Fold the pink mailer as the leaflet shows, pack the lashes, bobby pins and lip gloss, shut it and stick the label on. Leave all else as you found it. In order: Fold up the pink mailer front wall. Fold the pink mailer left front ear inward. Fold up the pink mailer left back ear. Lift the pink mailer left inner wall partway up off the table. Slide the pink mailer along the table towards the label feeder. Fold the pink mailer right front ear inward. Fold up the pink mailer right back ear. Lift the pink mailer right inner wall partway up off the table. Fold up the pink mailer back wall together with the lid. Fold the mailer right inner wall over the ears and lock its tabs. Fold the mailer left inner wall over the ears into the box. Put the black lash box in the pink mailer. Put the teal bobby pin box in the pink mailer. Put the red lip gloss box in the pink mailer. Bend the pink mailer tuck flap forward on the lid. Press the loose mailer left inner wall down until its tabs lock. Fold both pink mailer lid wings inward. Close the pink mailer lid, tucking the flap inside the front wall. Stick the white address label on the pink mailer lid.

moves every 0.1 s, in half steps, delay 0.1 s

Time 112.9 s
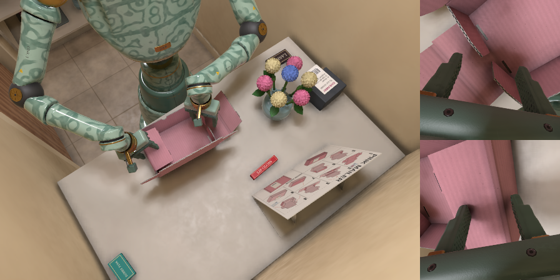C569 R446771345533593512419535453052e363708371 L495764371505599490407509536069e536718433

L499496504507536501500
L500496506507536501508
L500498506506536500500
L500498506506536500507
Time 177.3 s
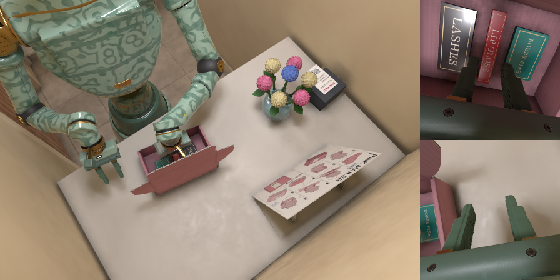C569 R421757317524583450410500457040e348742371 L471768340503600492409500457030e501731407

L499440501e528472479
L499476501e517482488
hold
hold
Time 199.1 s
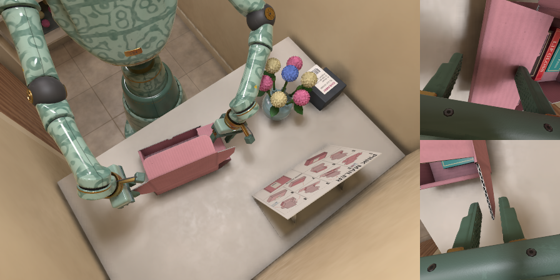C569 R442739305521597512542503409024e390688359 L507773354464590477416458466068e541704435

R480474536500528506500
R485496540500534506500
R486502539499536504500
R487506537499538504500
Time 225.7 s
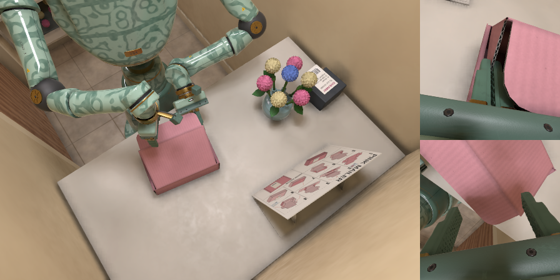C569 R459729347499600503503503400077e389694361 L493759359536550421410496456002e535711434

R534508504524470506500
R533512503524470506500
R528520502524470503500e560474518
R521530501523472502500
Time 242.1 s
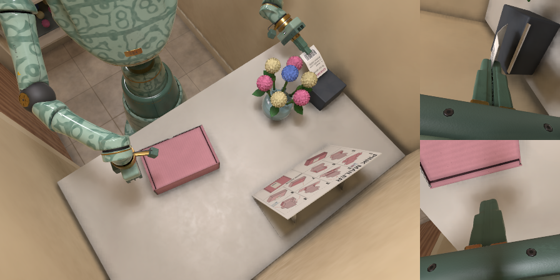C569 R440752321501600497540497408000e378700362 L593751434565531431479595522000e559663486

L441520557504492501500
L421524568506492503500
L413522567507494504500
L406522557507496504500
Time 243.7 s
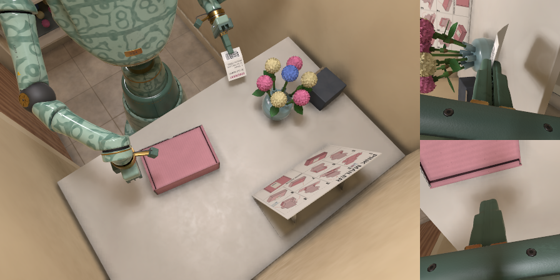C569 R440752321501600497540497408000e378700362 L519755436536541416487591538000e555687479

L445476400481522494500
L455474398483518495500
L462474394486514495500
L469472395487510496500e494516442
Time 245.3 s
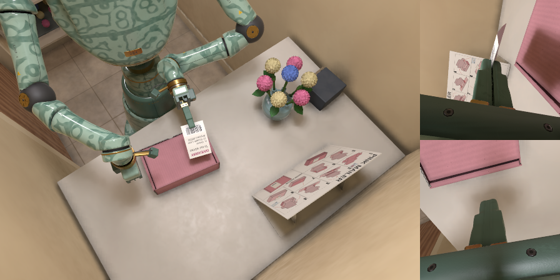C569 R440752321501600497540497408000e378700362 L484743354535525410492597523000e532710430

L415532457509484505500
L422530466506490505500
L435524476503494503500
L463514487
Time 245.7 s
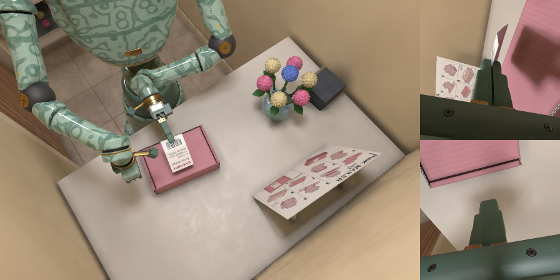C569 R440752321501600497540497408000e378700362 L466750344544530415486595527000e507720420

hold
hold
hold
hold
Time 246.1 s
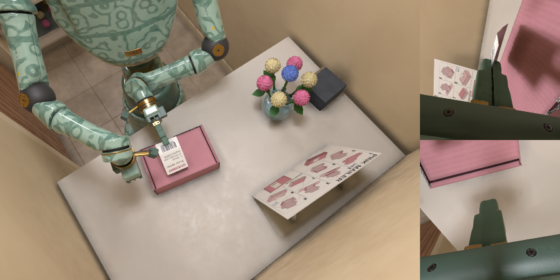C569 R440752321501600497540497408000e378700362 L464750344544530415486595527000e504720420

hold
L499512501
R506500503 L500526500
R533506514 L500534500
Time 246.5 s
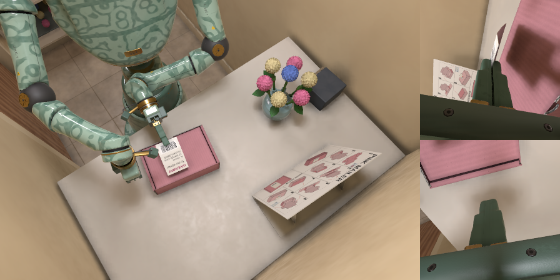C569 R440752321501600497540497408000e378700362 L464752344544530415486595527000e504720420

R566514526 L500532500e493498496
R585516535 L497530506
R589518536 L496530510501500501500
R583520536 L494532516
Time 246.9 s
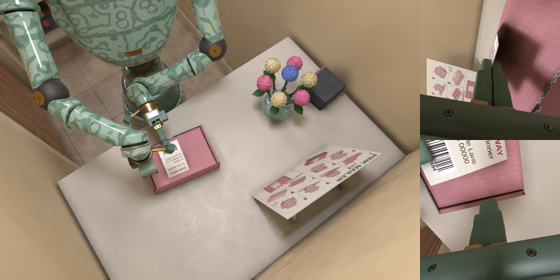C569 R455755327501600498540497408000e392699365 L464760345544531415486595527000e502721420

R576526538 L493530513
R557544539 L495526512
R534560540 L496522507
R510564536
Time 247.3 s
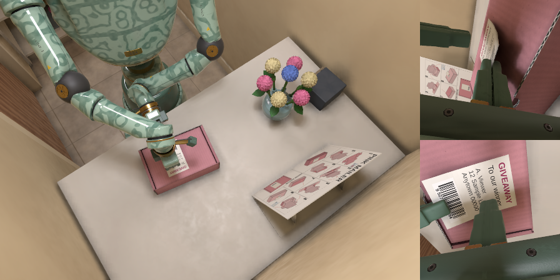C569 R467762334501600497540497408000e402698369 L463765347544531416486595528000e500722421

R495554526 L499504501
R492534514
L500494500499500499512
R495516506 L501488499
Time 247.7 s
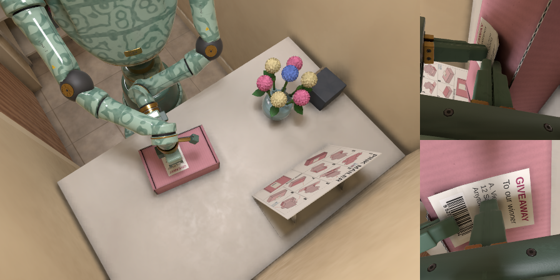C569 R468769338502600496540496408000e403702373 L463767347544532416486595529000e499723422

L499490504
L490492523
R497510503 L486490542500500500504
R497500503 L503464547e528508523
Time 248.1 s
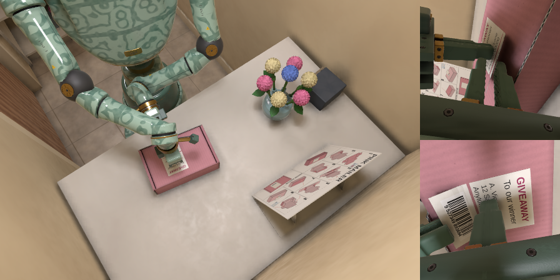C569 R467770338502600496540496408000e403702373 L462765350544531416486595528016e500723423

R497490503501500501540 L531436540500500500505
R499488501501500501540 L565442536
R500494500500500500535 L589464533499500499504
R499510501 L600480533e595470533
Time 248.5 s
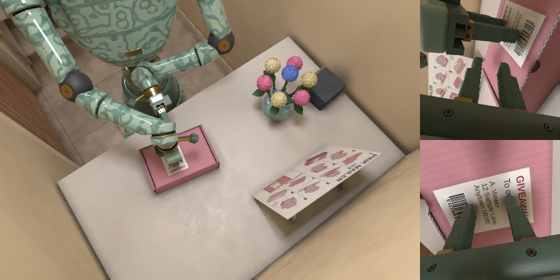C569 R467769339501600497540497408044e402703373 L470755358543532416486595528025e510724428

R499522501 L603484530499498499505e593462532
R500518500 L603488530500498500500e589456536
R500512500 L597490527e581456539
R500502500 L561492516e550470525
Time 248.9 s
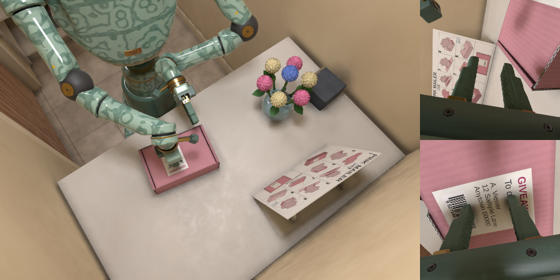C569 R467770339501600497540497408044e403702373 L490751365544531416486595528030e529716436

R500492500499502499540 L526496505
R500488500500500497540
R497490500499500499535
R499496501500500500500
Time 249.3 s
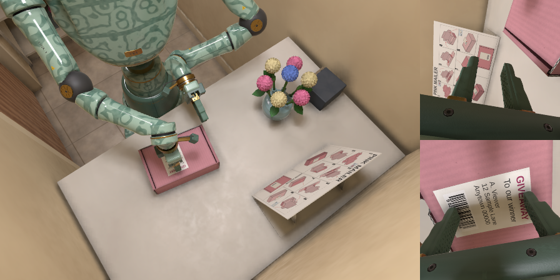C569 R467769339502600498540497408084e402703373 L496751366544531416486595528030e536712439

R500502500
R500512500
R500522500
R499518501
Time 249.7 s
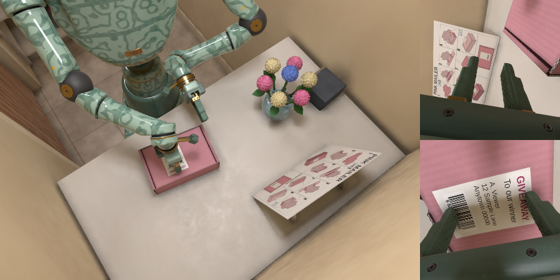C569 R467770339501600498540497408088e402703373 L496751366544531416486595528030e535712439

hold
hold
hold
hold
hold
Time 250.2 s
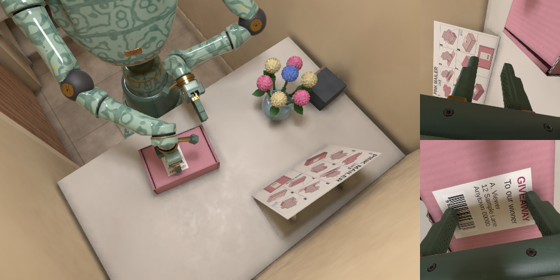C569 R467770339501600498540497408088e403702373 L496751366544531416486595528030e535712439

hold
L503500497
hold
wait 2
R499476501
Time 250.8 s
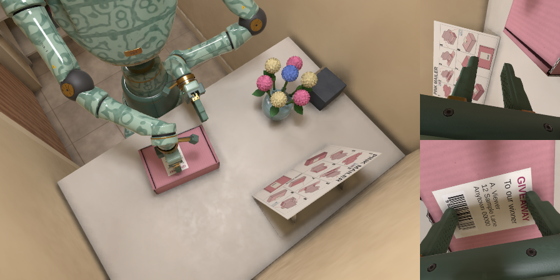C569 R467770339501600498540497408088e403702373 L496751366544531416486595528030e536712439

R496438502
R486410501e462488470
R469412504
R449422505
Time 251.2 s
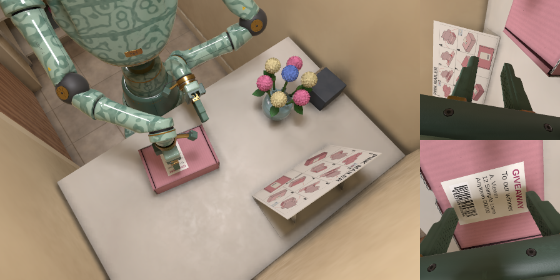C569 R466760339501600497540497408088e399702370 L497751366544531416486595528030e536712439

R432434508
R421442509
R425450510
R449468508
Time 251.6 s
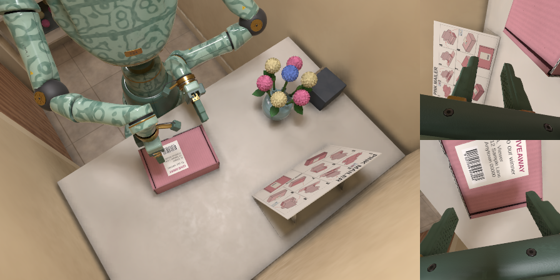C569 R454746340502600497540497408088e384701365 L496751366544531416486595528030e536712439

R480488504
hold
R500498500
hold
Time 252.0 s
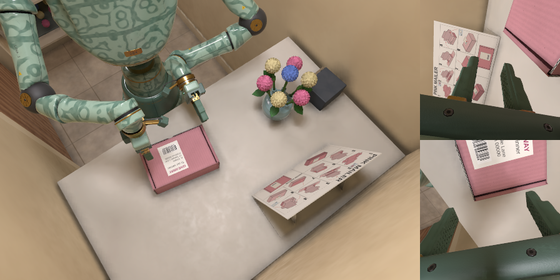C569 R448742341502600498540497408088e378700363 L496751366544531416486595528030e536712439

hold
hold
hold
hold
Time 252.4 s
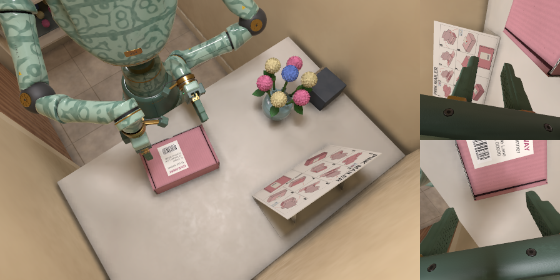C569 R447742341501600498540497408088e378700362 L496751366544531416486595528030e536712439

hold
hold
hold
hold
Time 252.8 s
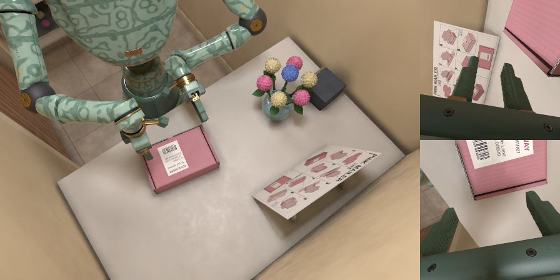C569 R447742341501600498540497408088e378700362 L496751366544531416486595528030e536712439

hold
hold
hold
hold
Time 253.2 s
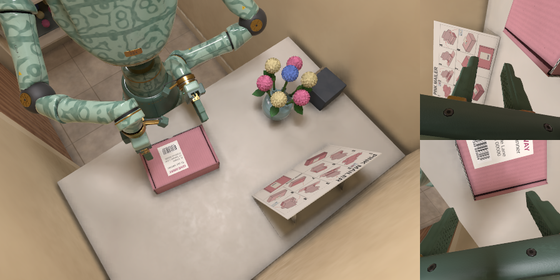C569 R447742341501600498540497408088e378700362 L496751366544531416486595528030e536712439

done
